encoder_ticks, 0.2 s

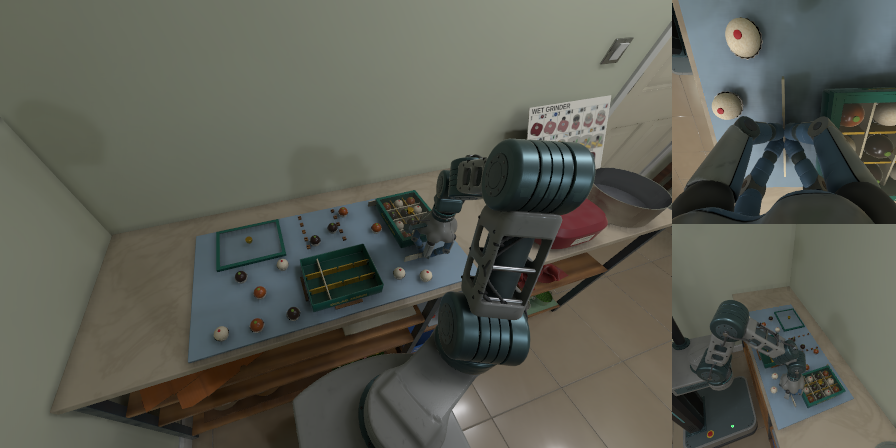R joints 67 -43 15 122 0 42 22, 423 -280 40, 0 0 -100, 70 -71 0, 4, tips 0 -11 156, 11 0 156, 0 12 157, -11 0 157. Torso joints 512. Base. Camera 17 140 704, 66 -20 -73, -29 -96 0
2808,1553,2217,3442,2046,2532,2299,4,0,-11,156,11,0,156,0,12,157,-11,0,157,512,0,0,2048

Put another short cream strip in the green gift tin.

2805,1545,2176,3436,2046,2578,2267,0,0,5,146,-15,0,138,0,-15,138,17,0,137,512,0,0,2048
